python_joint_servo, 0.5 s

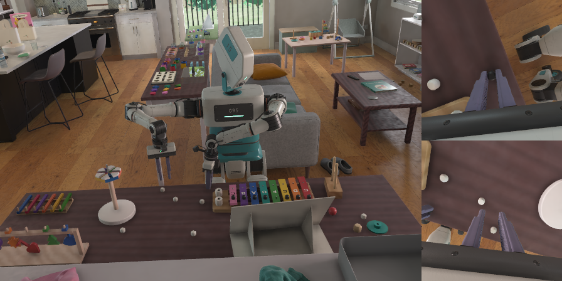R joints 115 65 -108 103 -79 92 26, 440 -349 889, 0 0 -100, 19 -98 0, 29. L joints 97 -10 -108 88 100 -64 -10, 337 -151 758, -4 -13 -99, -97 25 0, 17. Torso joints 248. Base. Camera 1961 -49 1830, -89 -4 -45, -1 100 -7
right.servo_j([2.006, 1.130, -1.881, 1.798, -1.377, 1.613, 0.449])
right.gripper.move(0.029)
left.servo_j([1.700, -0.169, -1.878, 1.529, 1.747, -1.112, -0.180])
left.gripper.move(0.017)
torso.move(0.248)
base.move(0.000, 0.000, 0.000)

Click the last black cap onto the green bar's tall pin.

right.servo_j([2.004, 1.130, -1.882, 1.800, -1.379, 1.610, 0.450])
left.servo_j([1.787, -0.099, -1.798, 1.575, 1.822, -1.190, -0.210])
left.gripper.move(0.000)
torso.move(0.250)
